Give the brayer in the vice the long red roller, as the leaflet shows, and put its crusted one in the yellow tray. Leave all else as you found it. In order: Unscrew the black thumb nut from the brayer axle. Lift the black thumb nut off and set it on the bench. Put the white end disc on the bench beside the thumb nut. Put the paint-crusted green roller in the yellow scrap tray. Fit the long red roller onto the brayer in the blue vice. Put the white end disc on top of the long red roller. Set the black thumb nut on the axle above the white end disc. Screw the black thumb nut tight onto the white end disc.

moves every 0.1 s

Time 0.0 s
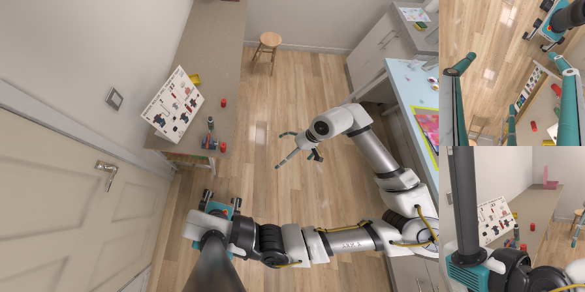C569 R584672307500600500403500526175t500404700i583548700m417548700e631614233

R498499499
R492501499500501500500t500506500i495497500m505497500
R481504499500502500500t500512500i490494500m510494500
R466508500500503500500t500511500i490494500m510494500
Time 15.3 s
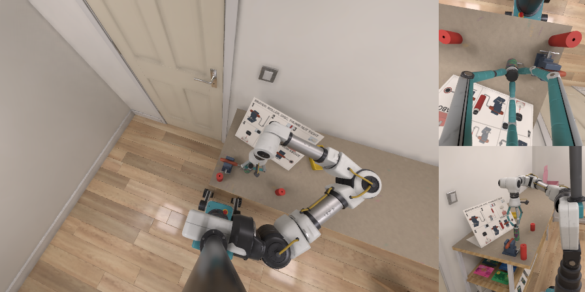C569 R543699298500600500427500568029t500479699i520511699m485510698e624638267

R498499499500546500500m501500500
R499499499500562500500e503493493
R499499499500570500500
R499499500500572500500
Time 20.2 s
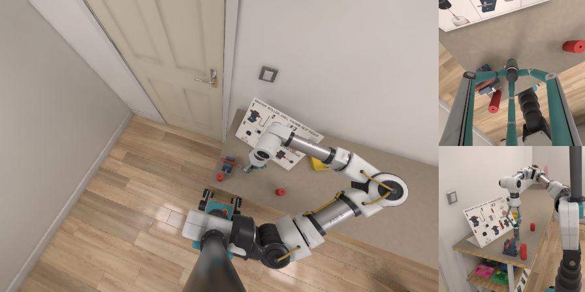C569 R543699298500600500516500401022t500483698i515510699m485508699e623621261

R500499500500427500500e505513501
R500499500500427500500
R499499500501427500500
R499499500501428500500i488490495m519494493e504515502
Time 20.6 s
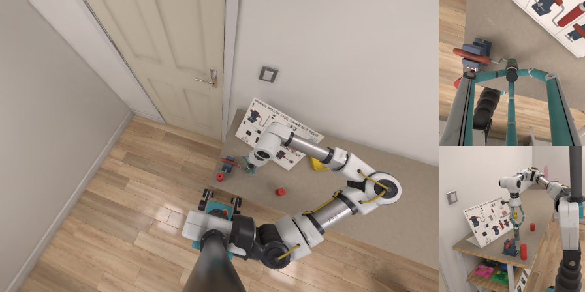C569 R543699298500600499584500446022t500482698i515510698m485508699e624625263

R500499500501428500500
R499499500500427500500e503512502
R499499501500427500500
R499499501500427500500
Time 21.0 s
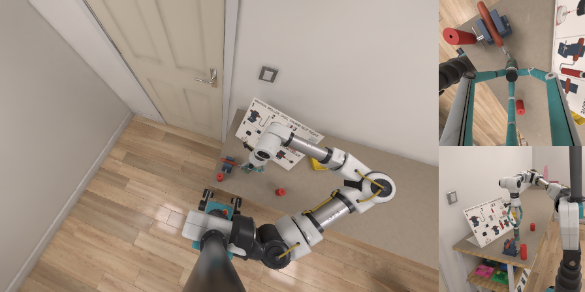C569 R543699298500600500597500525022t500482698i515509698m485508698e625629264

R499498500500427500500e501512503
R499499500501427500500
R498499500501427500500e502511501
R498499500500427500500
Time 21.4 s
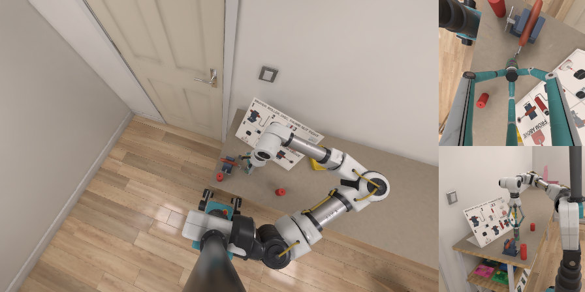C569 R543698298500600500537500593022t500482698i516509698m486508698e625633265

R498499500500427500500e501511502
R498499500500427500500m516493495
R498499500500427500500e502511501
R498499499500427500500
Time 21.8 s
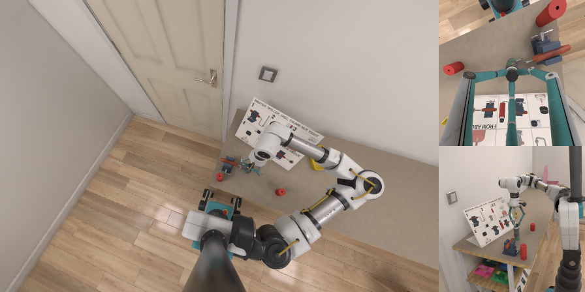C569 R543698298500600500465500594022t500482698i516509698m486508699e625636267

R498499499500440500500
R499499499500462500500
hold
hold
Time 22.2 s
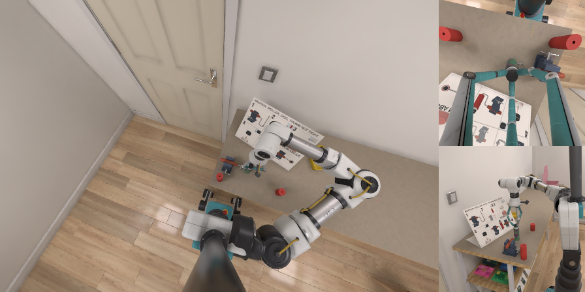C569 R543698298500600500422500563022t500482698i516509699m486508699e625639267

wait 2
Rt500508497i489493496m513494495
Rt500503499i496498499m504498499
Rt500499500i501500500m499500500
Rt500499500i501500500m499501500
Rt500498500i502500500m499501500
Rt500498500m499501500
R498499499500503500500i501500500
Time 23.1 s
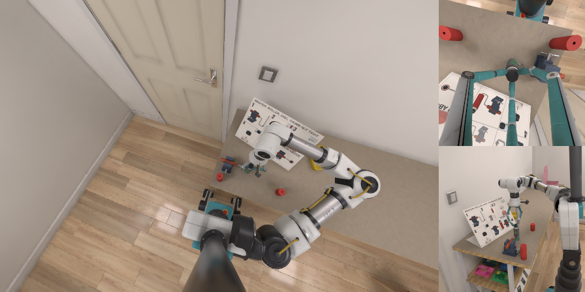C569 R543698298500600500422500562028t500480698i519510699m483510699e625639267

R498499499500523500500m498501500e502495495
R498499499500545500500t500499501m497501500
R499498500500562499500t500498501i501501500
R499499499500569499500e502490494
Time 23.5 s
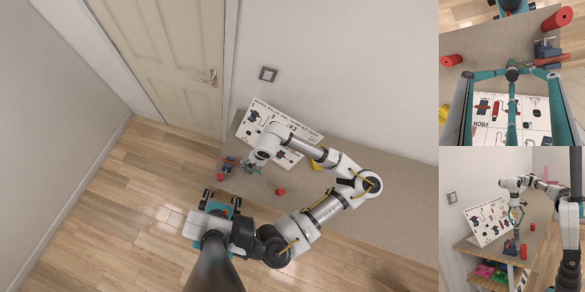C569 R543699298500600500452500588032t500478699i519511699m481511699e625637267

R499499500500572500500m499501500
R499499500501573500500t500499500
R499499499500573500500e503491492
R499499499500573500500
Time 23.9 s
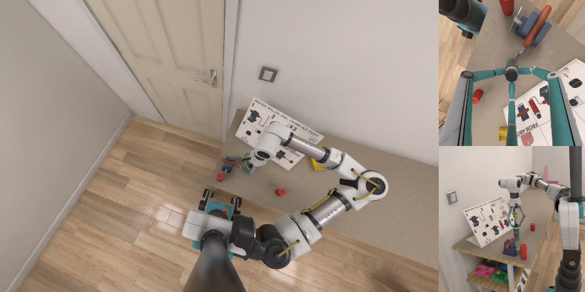C569 R543699298500600500542500591034t500477699i520511699m480512699e625633266

R498498499500573500500e502488492
R498498499500573500500
R498499499500573500500
R499499500500573500500e501490492
